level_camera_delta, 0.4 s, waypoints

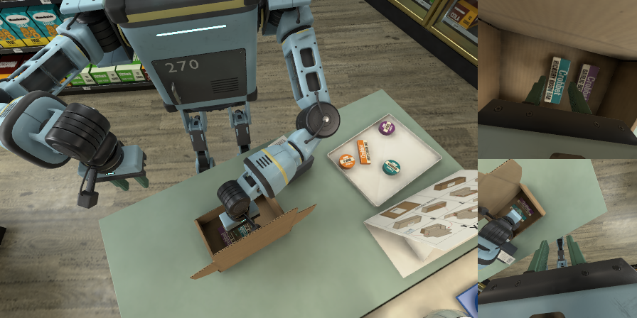R -273 545 236, 1 100 0, -99 1 -12, 35. L -41 881 213, 9 98 -16, -88 0 -48, 44. Base. Camera 1703, -6 88 47, 100 7 0

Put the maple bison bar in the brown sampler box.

R500500500 L531430519500504500499 B500500500
